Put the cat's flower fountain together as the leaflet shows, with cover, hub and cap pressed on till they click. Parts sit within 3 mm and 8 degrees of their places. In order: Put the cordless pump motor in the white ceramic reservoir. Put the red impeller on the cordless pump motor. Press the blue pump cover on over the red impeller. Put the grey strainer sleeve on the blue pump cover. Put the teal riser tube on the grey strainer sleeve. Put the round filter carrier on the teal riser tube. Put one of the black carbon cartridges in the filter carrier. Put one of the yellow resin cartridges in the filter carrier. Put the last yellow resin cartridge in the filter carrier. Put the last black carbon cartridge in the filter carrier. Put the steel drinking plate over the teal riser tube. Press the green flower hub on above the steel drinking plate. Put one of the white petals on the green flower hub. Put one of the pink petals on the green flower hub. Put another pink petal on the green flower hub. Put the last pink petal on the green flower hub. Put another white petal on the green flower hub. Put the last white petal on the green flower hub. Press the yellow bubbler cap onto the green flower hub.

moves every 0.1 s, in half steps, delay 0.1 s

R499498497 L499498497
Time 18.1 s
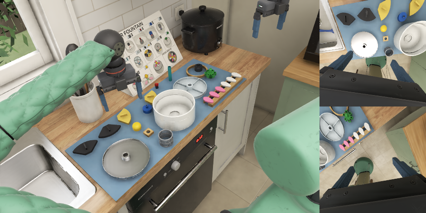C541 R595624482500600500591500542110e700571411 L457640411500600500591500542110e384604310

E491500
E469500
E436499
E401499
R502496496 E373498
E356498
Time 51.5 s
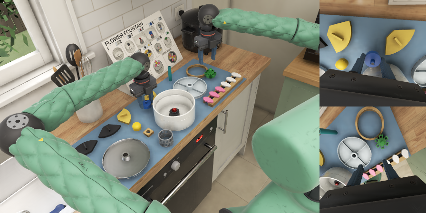C541 R541665506500600499591500542056e660633468 L468687464500600500580500559043e399616359

L547418478500500500500e519468511
L574454466e521478519
L592488458e525488530
L602526454e525502537
L595546457e525510542
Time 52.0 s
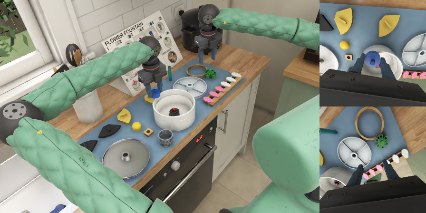C541 R541665506500600499591500542056e659633468 L485672457500600500580500560043e404605361

L572556465
L549550475
L524530486
L507510492
hold
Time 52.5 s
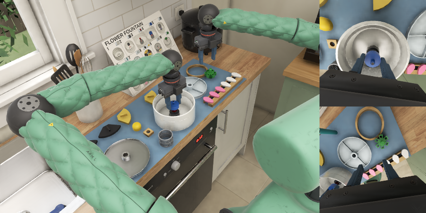C541 R541665506500600499591500542056e659633468 L499683451500600500580500559043e407608366

hold
hold
hold
L499510497
L499522497
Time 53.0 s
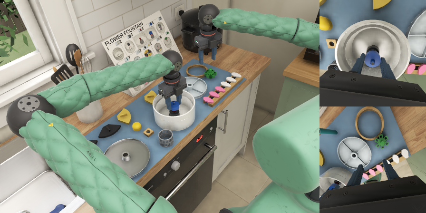C541 R541665506500600499591500542056e659633468 L499683451500600500580500559043e407608366

L499528497
L499522497
L499520497
L500518496
L500514496
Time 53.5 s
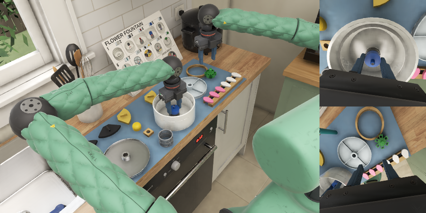C541 R541665505500600499591500542056e659633468 L499689451500600500580500560043e406611368

hold
L500506496
L500502496
L500500496
Le505502507
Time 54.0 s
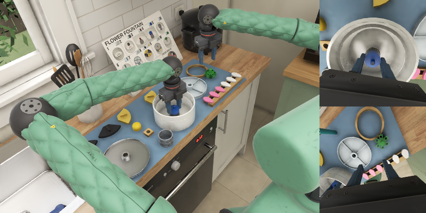C541 R541665506500600499591500542056e659634468 L499689451500600500580500560043e406612368

hold
hold
L500500496500500500527
hold
hold
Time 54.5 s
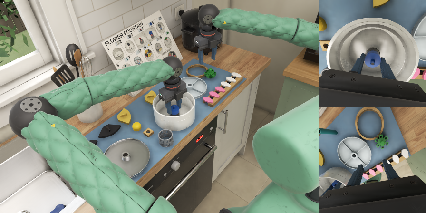C541 R541665506500600499591500542056e659634468 L499689451500600500580500560051e407610367

hold
L499494497
L499470497
L498444495
L495422481500502500500
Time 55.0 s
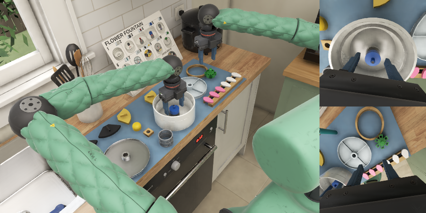C541 R541665506500600499591500542056e659633468 L499684451500600500580500560070e407608366

L489418459500506500500e486474467
L479422431500512500500e473474446
L471438408500516500500e460484429
L467466392500518500500e452504422
L464494388500518500500e449518423
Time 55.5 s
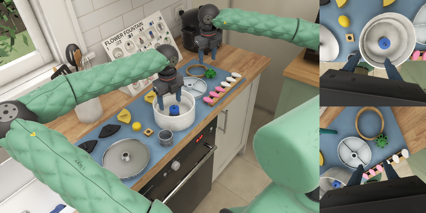C541 R541665505500600499591500542056e659633468 L493668433500600501586500551070e399602350

L470538398498516499500e451536436
L477570423498512499500
L485576448498508499500
L492558473
L498530487
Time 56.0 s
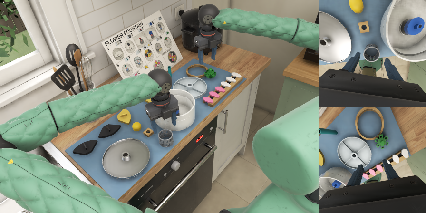C541 R541665506500600499591500541056e659634468 L488681416501600501591499542070e390609339

L500510496
hold
hold
L502514497
L502534497
